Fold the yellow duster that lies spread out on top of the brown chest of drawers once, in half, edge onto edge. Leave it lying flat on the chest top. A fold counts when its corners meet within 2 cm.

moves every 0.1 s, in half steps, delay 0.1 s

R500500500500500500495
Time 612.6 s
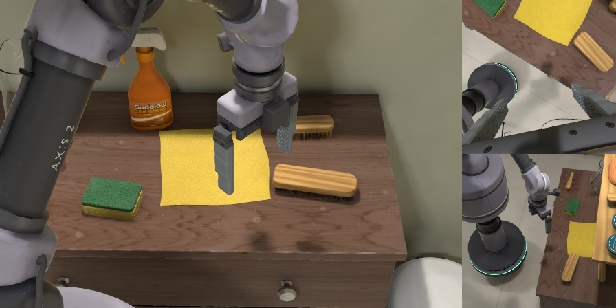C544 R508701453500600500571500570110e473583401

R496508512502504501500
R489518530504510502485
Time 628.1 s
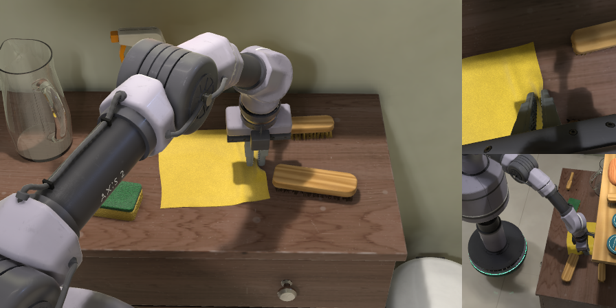C544 R510753510498597526600500508011e481644432

R500504500500500500497
hold
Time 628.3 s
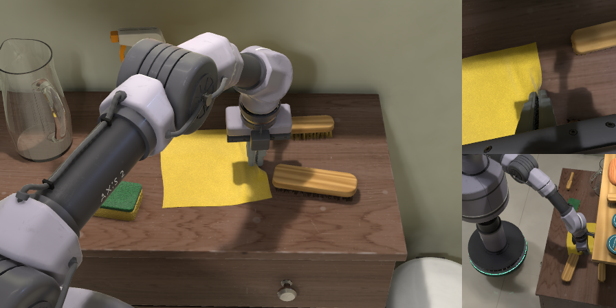C544 R510753510498596526600500508004e481644432

hold
R500502500499500488500
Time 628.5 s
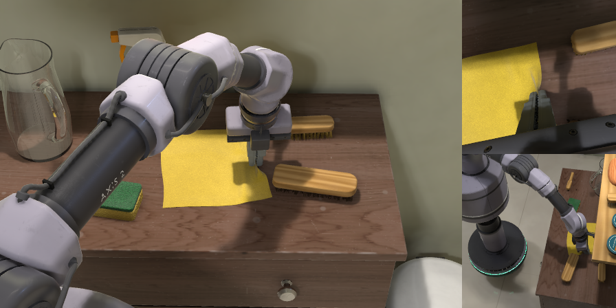C544 R510753510498596526600500508002e481644432

R498500499500500478500
R496498498500500469504
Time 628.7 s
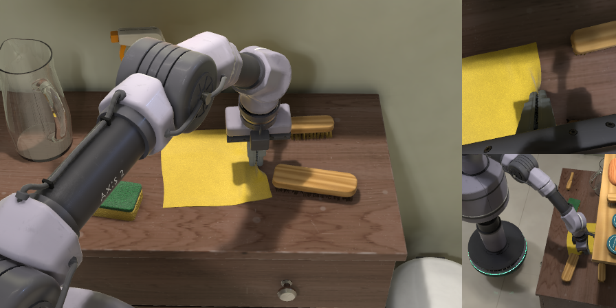C544 R510753510501597526600497508002e480643432

R496498498500500464500
R496498500503500463500
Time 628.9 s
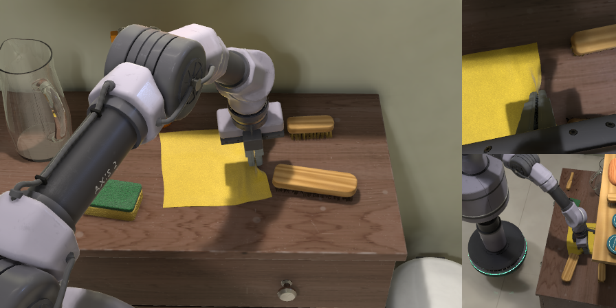C544 R510753509511596526599486508002e476639433

R494496499504500462500
R493498501502500461500
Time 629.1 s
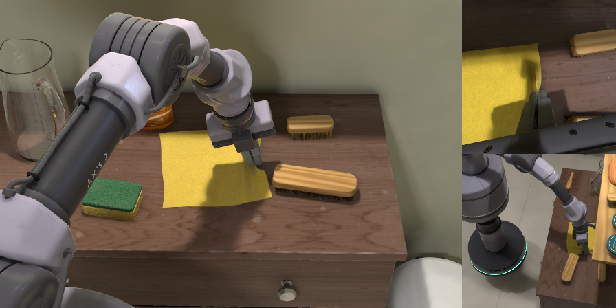C544 R509752509524593527596473508002e472636435

R492498503501500462500
R495496502504500462500
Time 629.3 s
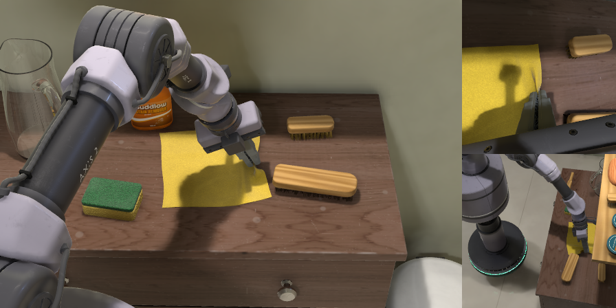C544 R509752509536589528591460508002e467635436

R495496502504500462500
R492496503504500462500
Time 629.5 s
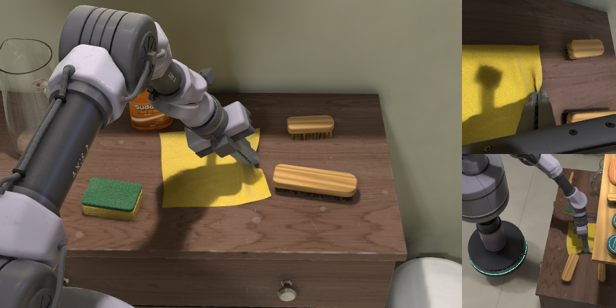C544 R508751509548583529585448508002e462635438

R492494503504500462500
R490492502504500462500
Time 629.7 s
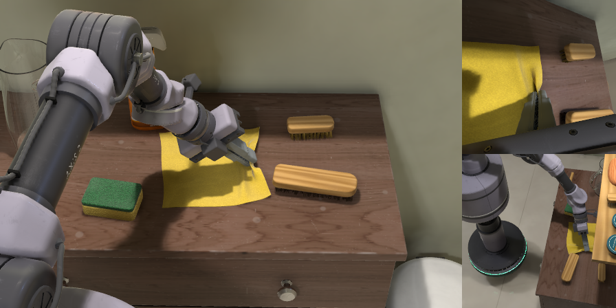C544 R507751509559575530577437507002e458638439

R488492501506500462500
R478494500505498469500
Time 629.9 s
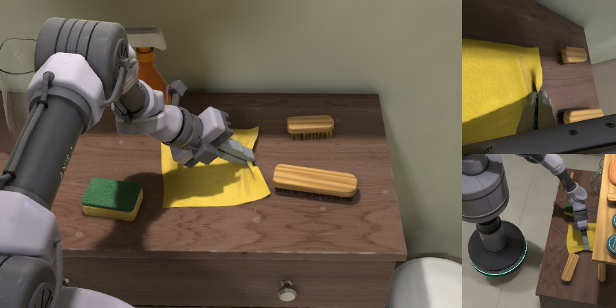C544 R506750509568566531568427506002e453642440

R465494498503498477500
R463494497501500485500
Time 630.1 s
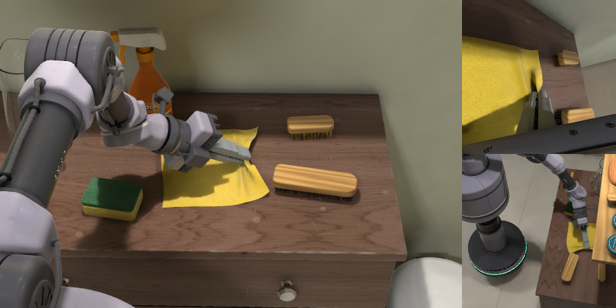C544 R504750509575557533559420506002e449645441

R466498496
R470500498
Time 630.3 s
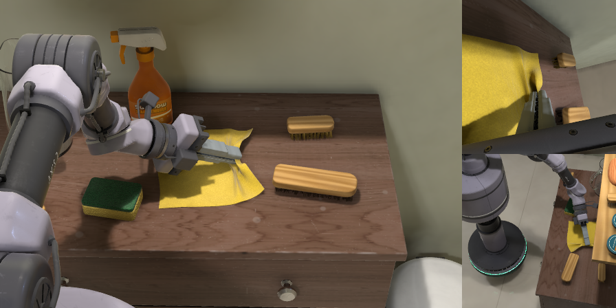C544 R500749509578553533554416505002e445647441

R476500499
hold
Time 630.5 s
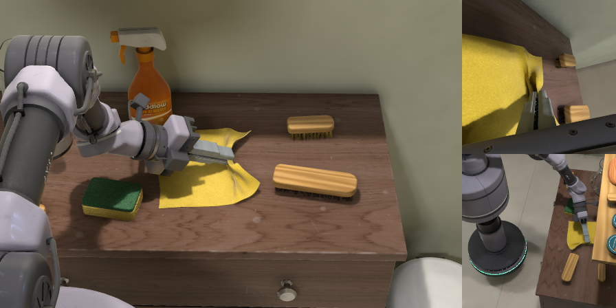C544 R498749508579552533554416505002e443647441

R498500499
hold
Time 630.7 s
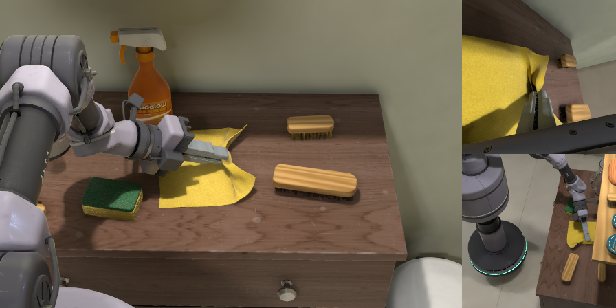C544 R495749508579552533554416505002e442647441

hold
R494496499500500504500
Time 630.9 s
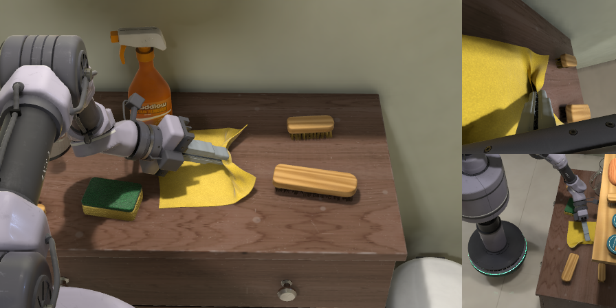C544 R495749508579552533554416505002e442647441

R487490498500502509500
R481490497500502513500
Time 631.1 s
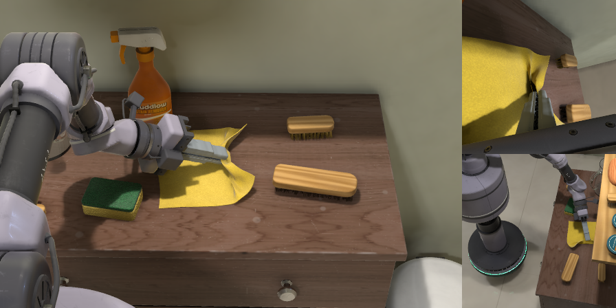C544 R494748508578554533556417505002e442646441

R478494500500500513500
R476498499499500515500
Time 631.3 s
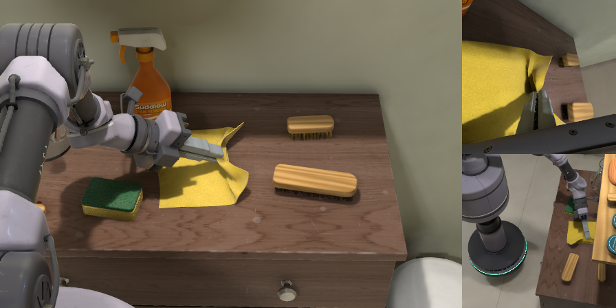C544 R492747508575558532560420505002e441643441

R477498497498500517500
R483498498498500513500
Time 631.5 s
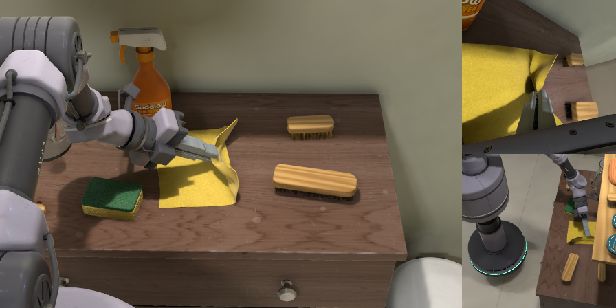C544 R489747508572562532564423505002e441640441

R489500499498500508500
R493500501
